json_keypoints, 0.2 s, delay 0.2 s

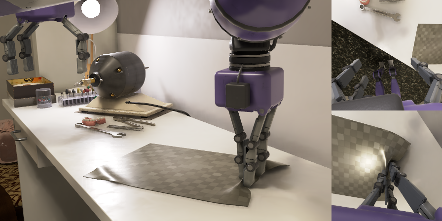R 476 -513 770, 0 0 -100, -21 -98 0, 5. L 553 -107 915, 0 0 -100, 0 -100 0, 128. Camera -235 -610 1025, 93 31 -21, 31 -95 -4
{"right": {"points": [475.7, -513.1, 890.1, 478.6, -501.2, 770.1, 473.5, -525.2, 770.1]}, "left": {"points": [552.6, -106.7, 1034.8, 552.6, -180.8, 914.9, 552.4, -32.8, 914.8]}}

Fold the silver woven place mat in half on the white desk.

{"right": {"points": [475.5, -514.0, 885.1, 477.8, -504.2, 765.1, 473.6, -523.8, 765.1]}, "left": {"points": [553.1, -107.4, 1034.6, 553.1, -181.4, 914.6, 552.9, -33.4, 914.6]}}
